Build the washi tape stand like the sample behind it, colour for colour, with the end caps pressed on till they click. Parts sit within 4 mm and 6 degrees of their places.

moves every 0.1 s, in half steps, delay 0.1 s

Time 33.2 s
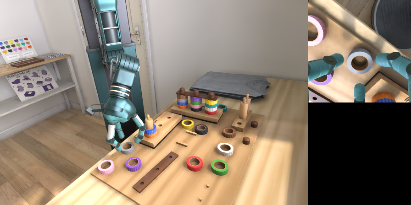C526 R466596376500600500548500588055t500464652i531518652m469518652e452547453

R502516499
R500532500t500501500i499499500m501499500
R500532500t500503499i496497499m504498499
R500522500t500501500i499499500m501499500
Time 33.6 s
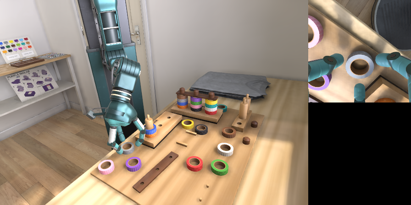C526 R466601376500600500548500588053t500465652i530517652m470517652e452547454

R500510500t500503499i497498499m503498499
Rt500499501i501501501m499501501
hold
Rt500501501i499499501m501499501
Rt500505500i495497500m504498500
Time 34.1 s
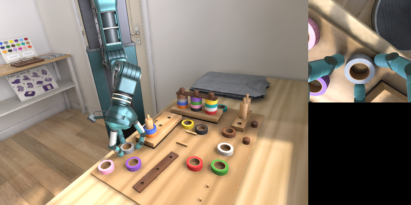C526 R466602376500600500548500588052t500466653i530517653m470517653e452547454

Rt500506500m505497500
Rt500506500i495497500m505497500
Rt500502499i498499499m502499499
Rt500504498i494496497m505497498
Rt500507497i489494496m510495496
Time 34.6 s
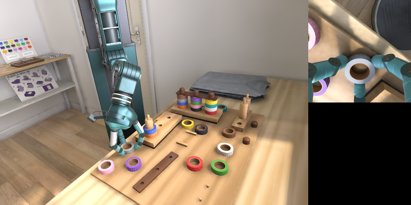C526 R466602376500600500548500588042t500471653i525515653m474515653e452547454

Rt500509497i489493496m511494496
hold
hold
R504478502
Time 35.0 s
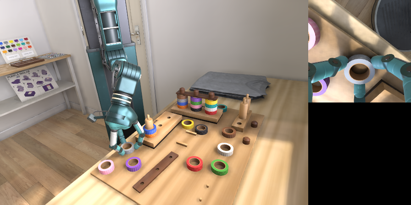C526 R466602376500600500548500588040t500472652i524514652m475514652e452547454

R509452506
R522430512
R534418518
R540414524
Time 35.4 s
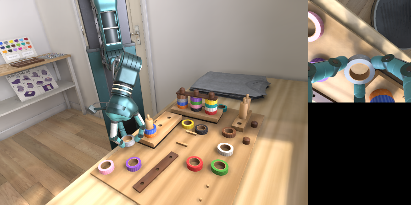C526 R469590378500600499548501588040t500472652i524514652m475514652e452547453

R542416527
R549432530
R552456530
R547486526
